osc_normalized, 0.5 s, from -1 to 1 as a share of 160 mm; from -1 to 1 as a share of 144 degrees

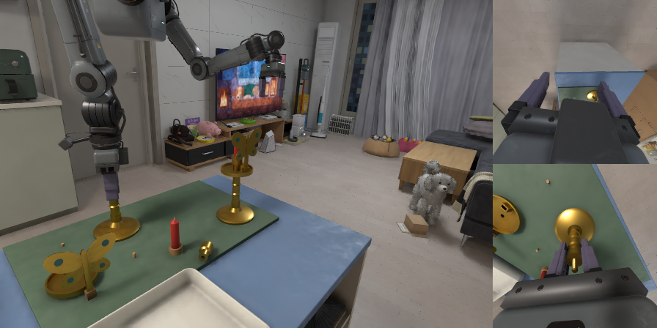R 78 -543 125, 0 0 -100, -31 95 0, 27. L 536 -19 332, -2 -17 -98, 61 -78 12, 94. Base. Camera 379 -1208 456, 6 94 -34, 100 -4 5

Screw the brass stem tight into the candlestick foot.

[0.000, 0.000, 0.000, 0.000, 0.000, -0.405, 0.63, 0.000, 0.000, 0.000, 0.000, 0.000, 0.000, -1.00, 0.000, 0.000, 0.000]
